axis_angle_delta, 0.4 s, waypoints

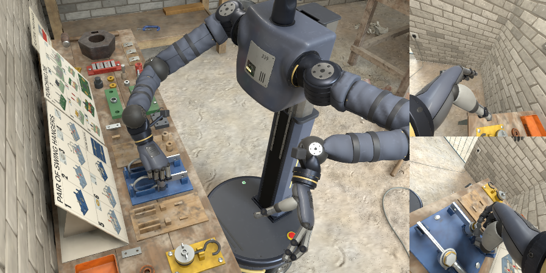R 521 45 61, 0 -1 -100, -12 99 -1, 5, tips 18 32 106, 18 60 107, 7 44 71, -10 40 63, -21 39 57. L 448 483 247, 78 -13 -61, -5 -99 15, 96, tips 15 12 123, 21 -106 124, 4 -106 125, -13 -107 122, -28 -104 102. Base. Camera 864 797 1025, -41 -60 -69, -84 54 3

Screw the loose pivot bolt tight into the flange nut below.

right position: -0.1 -0.2 0.0; rotation: 0.01 0.00 -1.00 48.2; gripper: 0.0; thumb: 0.1 0.5 -0.2; index: 0.2 -0.8 -0.3; middle: 0.0 0.0 -0.5; ring: 0.0 0.0 -0.5; little: 0.1 0.1 -0.3
left position: -0.1 0.1 0.0
base: 0.1 0.0 0.0
